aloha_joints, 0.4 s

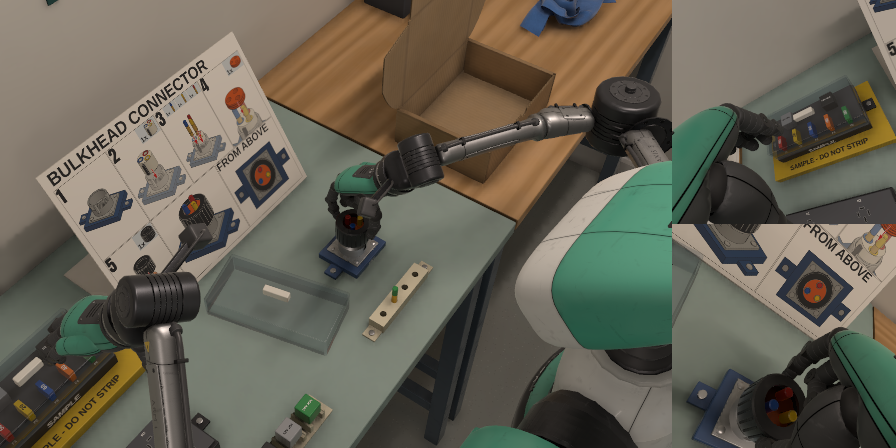R joints 88 53 -83 115 52 -74 66, 528 -143 77, -1 2 -100, 100 1 -1, 35, tips 15 12 124, 15 80 125, 7 45 62, -10 43 56, -22 42 50. L joints 82 62 -44 107 60 -99 46, 533 318 253, 0 1 -100, -96 -27 0, 96, tips 15 12 123, 21 -106 124, 4 -106 125, -13 -107 122, -28 -104 102. Torso joints 238. Camera 25 539 1079, 40 -51 -77, -78 -62 0
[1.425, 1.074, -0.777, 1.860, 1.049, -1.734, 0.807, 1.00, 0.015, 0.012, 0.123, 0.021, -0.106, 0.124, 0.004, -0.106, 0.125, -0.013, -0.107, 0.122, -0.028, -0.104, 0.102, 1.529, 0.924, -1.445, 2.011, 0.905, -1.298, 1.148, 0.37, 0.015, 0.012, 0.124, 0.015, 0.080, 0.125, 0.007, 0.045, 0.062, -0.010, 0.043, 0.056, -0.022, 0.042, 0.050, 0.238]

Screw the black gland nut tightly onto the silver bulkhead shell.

[1.426, 1.073, -0.777, 1.858, 1.049, -1.734, 0.806, 1.00, 0.015, 0.012, 0.123, 0.021, -0.106, 0.124, 0.004, -0.106, 0.125, -0.013, -0.107, 0.122, -0.028, -0.104, 0.102, 1.525, 0.870, -1.447, 2.006, 0.842, -1.427, 1.325, 0.21, 0.017, 0.030, 0.122, 0.017, 0.062, 0.122, 0.007, 0.045, 0.062, -0.010, 0.043, 0.056, -0.022, 0.042, 0.051, 0.238]
